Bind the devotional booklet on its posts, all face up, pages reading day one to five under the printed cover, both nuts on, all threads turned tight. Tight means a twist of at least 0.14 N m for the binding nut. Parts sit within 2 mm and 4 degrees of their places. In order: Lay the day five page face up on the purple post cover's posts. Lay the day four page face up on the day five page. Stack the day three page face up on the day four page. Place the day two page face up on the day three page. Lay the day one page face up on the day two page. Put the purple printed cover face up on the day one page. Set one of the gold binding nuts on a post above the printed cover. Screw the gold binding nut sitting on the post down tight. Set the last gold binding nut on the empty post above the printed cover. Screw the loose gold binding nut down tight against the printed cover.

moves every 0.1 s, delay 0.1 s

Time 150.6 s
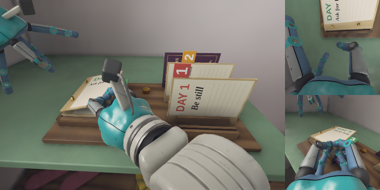C533 R482543306441516579571557542002t500493622i508500619m500508620r492500622e558554209 L444533328538586534563504422031t500523623i596500608m500478623r404500608e364467274 E512534

R499501500t498517488i486495491m495485490r525495481
R500500500t498517488i486495491m495485490r525495481
Rt498517488i486494490m495485490r525495480
Rt498517488i486494491m495485491r525495481
Rt499513491i489498493m498488493r520496486
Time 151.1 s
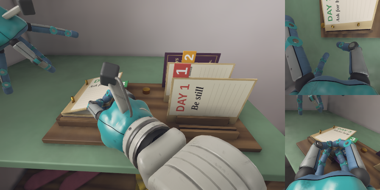C533 R481544306441517579572555542002t500493622i508500619m500508620r492500622e558554210 L444533328538586534563504422031t500523623i596500608m500478623r404500608e364467274 E512534

Rt500505497i496498498m499496498r507498496
R500497499t500499500i501500500m500501500r499500500
Rt500498500i502500500m500502500r498500500
R500497499t500497500i503500500m500503500r497500500
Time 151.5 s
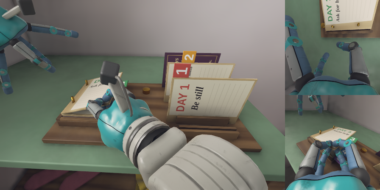C533 R482544306441517579572555542005t500491622i509500619m500510621r490500623e558554210 L444533328538586534563504422031t500523623i596500608m500478623r404500608e364467274 E512534

R502497495t500497500i503500500m500503500
R505497491501500499500i503500500m500503500r498500499
R507497488502498498500m500501500
R508494488502496497500i499500500m500499500r499500500
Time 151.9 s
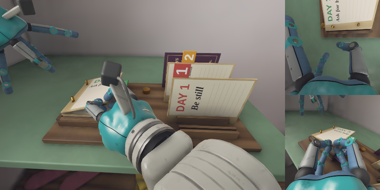C533 R483543303441517579572554542011t500488622i513500619m500513621r488500622e559554208 L444533328538586534563504422031t500523623i596500608m500478623r404500608e364467274 E512534

R505485491504494495500i496500500
R500478493506491493500
R495472496508489491500t500497500i500500501m500501501r498500500e525495536
R493468498509488490500t500494501i506500503m500505502r494500501e523491545
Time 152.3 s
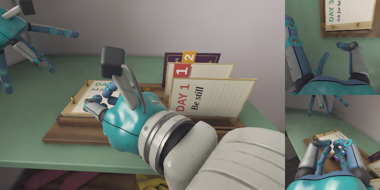C533 R484536299434517573571545554011t500488622i510500620m500512621r487500622e568554213 L444533328538586534563504422031t500523623i596500608m500478623r404500608e364467275 E512534

R492467499509487490500t500492501i510500503m500508502r492500501e520487548
R493467499508487490500e519483549
R499468501509488490500i506500501m500505501e523477550
R507470505509488490500e529471549
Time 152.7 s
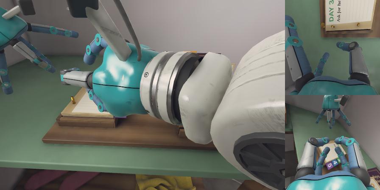C533 R481522299424519562565526572025t500480623i519500622m500519623r480500623e576549233 L444533328538586534563504422031t500523623i596500608m500478623r404500608e364467274 E512534

R517472509508487490500
R524474511508487490500m500501500
R528474512509487490500
R529475513509487490500t500499500
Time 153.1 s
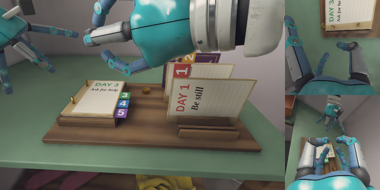C533 R488511302416523550552506585028t500479623i521500623m500521623r479500623e592533253 L444533328538586534563504422031t500523623i596500608m500478623r404500608e364467274 E512534

R530476513508487491500
R532479512508488491500
R536486511508488490500
R539493511508487490500
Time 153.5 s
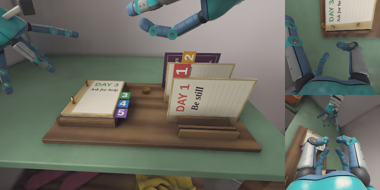C533 R500503307412529538537490592029t500479623i521500623m500521623r479500623e612507263 L444533328538586534563504422031t500523623i596500608m500478623r404500608e364467274 E512534

R543498512508488490500
R545503511508488490500
R545506509508487490500
R546506509509486491500
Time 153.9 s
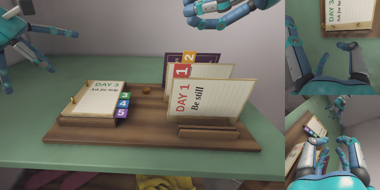C533 R521503313412540526515472595029t500479624i521500623m500521623r479500623e626489258 L444533328538586534563504422031t500523623i596500608m500478623r404500608e364467274 E512534

R546506509509486491500
R546506509509487490500
R544507510509487490500
R540510510509487490500
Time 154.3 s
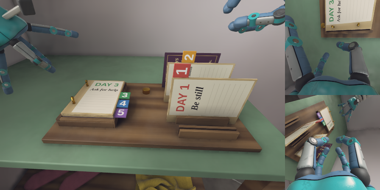C533 R541507318414550515492459591029t500478624i521500623m500521623r479500623e629492252 L444533328538586534563504422031t500523623i596500608m500478623r404500608e364467274 E512534

R532515509508488490500
R524519508508489491500
R517524507508490491500
R512526506507490492500
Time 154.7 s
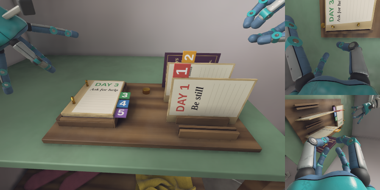C533 R554515322420559507470451582029t500479624i521500623m500521623r479500623e629492253 L444533328538586534563504422031t500523623i596500608m500478623r404500608e364467274 E512534

R509524506506492493500e494502507
R507519505505494494500
R504510502503496496500
hold
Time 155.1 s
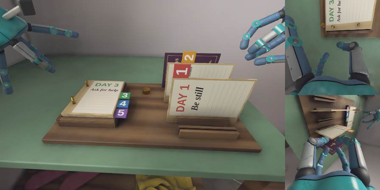C533 R558525324425566503456448573029t500479624i521500623m500521623r479500623e627494255 L444533328538586534563504422031t500523623i596500608m500478623r404500608e364467274 E512534

hold
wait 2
R496501500
R491503501t500501500r501500500
R488506501t500505498i495500498m500494498r506500498
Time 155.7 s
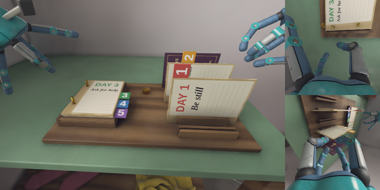C533 R558526324426567503456448573029t500479624i521500623m500521623r479500623e626494256 L444533328538586534563504422031t500523623i596500608m500478623r404500608e364467274 E512534

R488507500t500504500i498500500m500497500r503500500
R489509499t500504498i496500498m500496498r505500498
R489509500t500508496i488500495m500489495r512500494
R490508500t500504501i498500501m500497501r503500501
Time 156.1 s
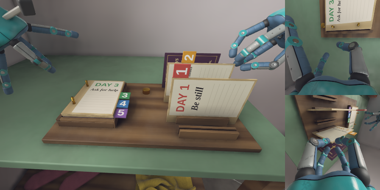C533 R553529325426567503456448573021t500483623i518500622m500517622r483500622e624496258 L444533328538586534563504422031t500523623i596500608m500478623r404500608e364467274 E512534

R491506500t500501502
R495503499t500500502i502500503m500501503r498500503
Rt500504500i498500501m500497501r503500501
R500499499i496500500m500496500r505500500
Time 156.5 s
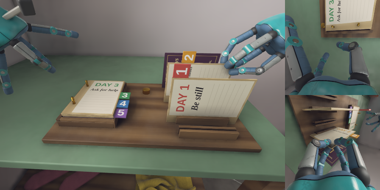C533 R549533325426567503456448573014t500487623i515500623m500514623r486500623e622498259 L444533328538586534563504422031t500523623i596500608m500478623r404500608e364467274 E512534

Rt500504500i496500500m500495500r505500500
Rt500504500i496500500m500495500r505500500
Rt500499500i496500500m500495500r500500499
Ri495500500m500500499r500500499
Rt500504498i496500498m500494497r507500497
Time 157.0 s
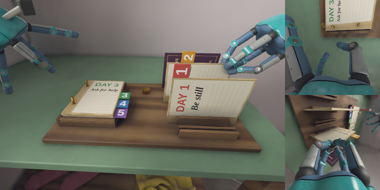C533 R549533325426567503456448573006t500490623i510500623m500509624r490500624e622498259 L444533328538586534563504422031t500523623i596500608m500478623r404500608e364467274 E512534

Rt500513494i486500491m500483490r518500491
Rt500519489i477500483m500474482r526500483
R500498499t500520487i474500480m500472479r528500479
R500491499
R499483499
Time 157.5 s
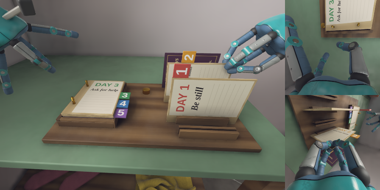C533 R549533325426567503456448573001t500493623i508500622m500507623r493500623e622498259 L444533328538586534563504422031t500523623i596500608m500478623r404500608e364467274 E512534

R498471500500501501500
R496461500499501501500
R495452500498502502500e503477505
R494447499498502502500
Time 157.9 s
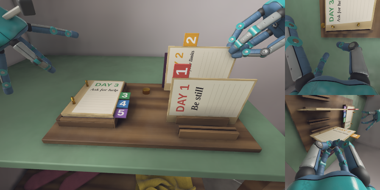C533 R548522325425566503457448574001t500493623i508500622m500507623r493500623e623493260 L444533328538586534563504422031t500523623i596500608m500478623r404500608e364467274 E512534

R492447498498503503500
R489452496497504504500
R486465492495507506500
R481477488493509508500
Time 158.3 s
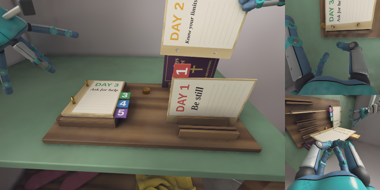C533 R545500324423563504462449578001t500493623i508500622m500507623r493500623e623484262 L444533328538586534563504422031t500523623i596500608m500478623r404500608e364467274 E512534

R477488485492511510500
R474494483491512511500e507504492
R474497481490512511500
R474498481490513511500
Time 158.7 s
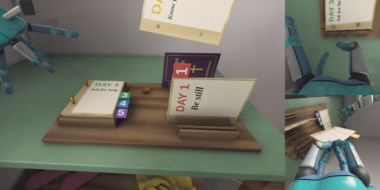C533 R537493319417555509479454586001t500493623i508500622m500507623r493500623e625484260 L444533328538586534563504422031t500523623i596500608m500478623r404500608e364467274 E512534

R474497482491513511500
R474497482491513511500
R474498482490513511500
R474501482490512511500
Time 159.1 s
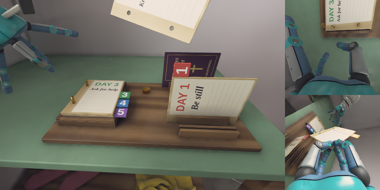C533 R525492312412543518503466594001t500493623i508500622m500507623r493500623e628484257 L444532328538586534563504422031t500523623i596500608m500478623r404500608e364466274 E512534

R475507484491512510500
R477513485491511510500i475499481m500474480r526499480e494509504
R477519484491511510500e488543501
R476526485490512510500e478572496
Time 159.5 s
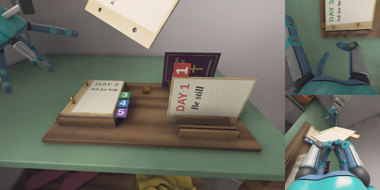C533 R513495304410531530526484595001t500493623i508500622m500507623r493500623e627484258 L444532328538586534563504422031t500523623i596500608m500478623r404500608e364467274 E512534

R475529486490513511500e470582488
R475529486491513511500
R476529486491513511500
R475529486491513511500
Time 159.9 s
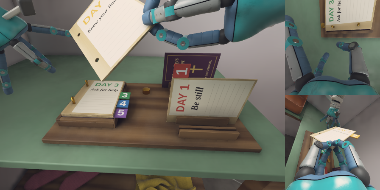C533 R502507298412523542544504590001t500493623i508500622m500507623r493500623e615517253 L444533328538586534563503422031t500523623i596500608m500478623r404500608e364467274 E512534

R475529488491513511500
R476528490491513510500
R479526496490513510500
R483523505490513511500
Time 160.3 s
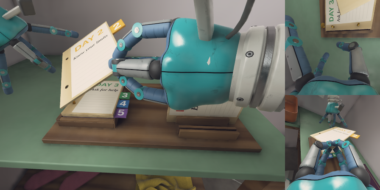C533 R492520293419516556558525577001t500493623i508500622m500507623r493500623e594544235 L444533328538586534563504422031t500523623i596500608m500478623r404500608e364467274 E512534

R485521513491513511500e459518469
R487519519491512510500e460512477
R489517521491511510500e460508480
R491517520492511510500e463504482
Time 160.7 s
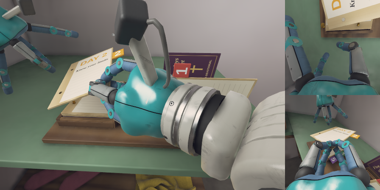C533 R486530299428513569566545560001t500493623i508500622m500507623r493500623e575552220 L444533328538586534563504422031t500523623i596500608m500478623r404500608e364467274 E512534

R493516514493509507500
R495514509495506505500
R497508504498503503500t500519487i475499481r526499481
R500502501
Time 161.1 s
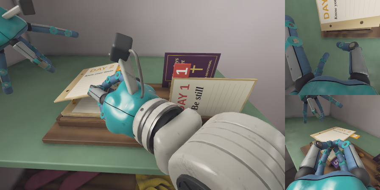C533 R483537306436513576567559546001t500493623i508500622m500507623r493500623e562554214 L444533328538586534563504422031t500523623i596500608m500478623r404500608e364467274 E512534

R501499500500501500500
Ri475499481r526499481
Ri475499481r526499481
Ri475499481m499474481r526499481
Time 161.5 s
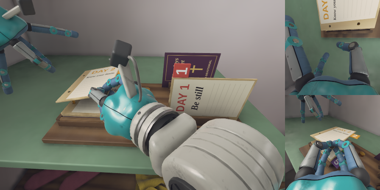C533 R483538306438513577567560544001t500493623i508500622m500507623r493500623e561554213 L444533328538586534563504422031t500523623i596500608m500478623r404500608e364467274 E512534

R501499499500500499500i475499481m499474481r526499481
R502500498i475499481m499474481r526499481
R502502498500500499500i475499481m499474481r526499481
R501503499500500498500i475499481m499474481r526499481
R500503499i475499481m499474481r526499481
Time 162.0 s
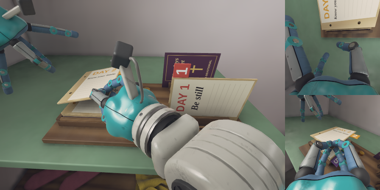C533 R483539306438514577568559544001t500493623i508500622m500507623r493500623e561554212 L444533328538586534563504422031t500523623i596500608m500478623r404500608e364467274 E512534

R499502499500500499500i475499481m499474481r526499481
R500502500500500499500i475499481m499474481r526499481
R500503500i475499481m499474481r526498481
R499505500i475498481m499474481r526498481
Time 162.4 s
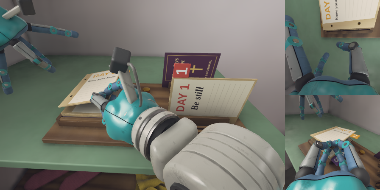C533 R483540306438515577569558544001t500493623i508500622m500507623r493500623e561554212 L444533328538586534563504422031t500523623i596500608m500478623r404500608e364467274 E512534

R499507499i475498481m499474481r526498481
R499505499i475498481m499474481r526498481
Ri475498481m499474481r526498481
Ri475498481m499474481r526498481
